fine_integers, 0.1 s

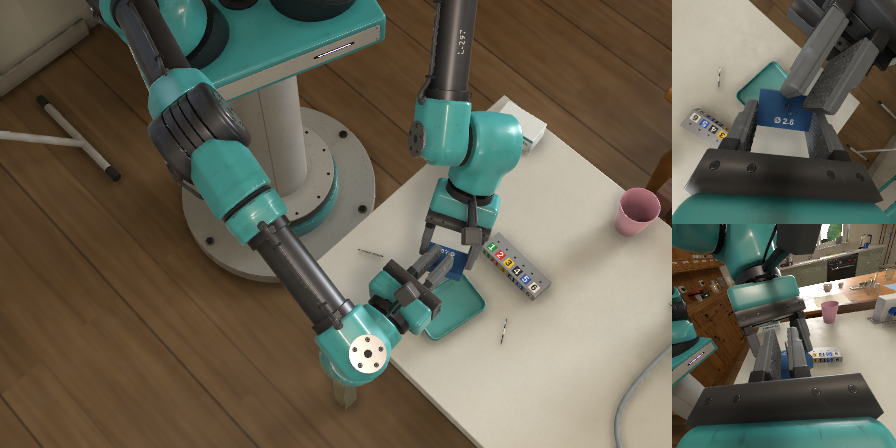R 722 36 174, -37 93 7, 93 37 -1, 12. L 700 66 136, 35 -42 -83, -69 -72 8, 60. Camera 1121 -281 1350, -40 16 -90, 42 91 -3
72216,3568,17355,-8939,-13003,-9367,1233,70001,6641,13573,25802,-9959,7292,5973

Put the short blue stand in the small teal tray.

73416,132,18429,-9291,-13563,-9310,5233,69994,6642,13573,25861,-9852,7315,4979
